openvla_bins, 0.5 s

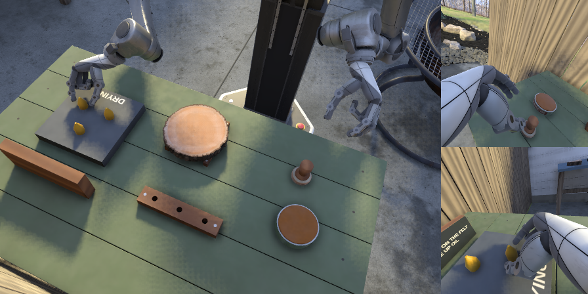R -399 -139 938, -24 94 23, -95 -28 15, 24, tips 14 24 133, 17 81 135, 7 47 75, -11 44 66. L 291 -58 780, -55 78 31, -69 -63 36, 52, tips 13 -17 134, 26 -85 136, 7 -85 135, -11 -43 71. Base. Camera 791, 4 -53 -85

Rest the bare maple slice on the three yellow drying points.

170 100 81 128 128 128 60 128 128 128 128 126 128 127 128 130 128 128 131 128 128 128 128 128 128 127 128 128 128 128 128 128 128 128 128 128 128 128 128 128 128
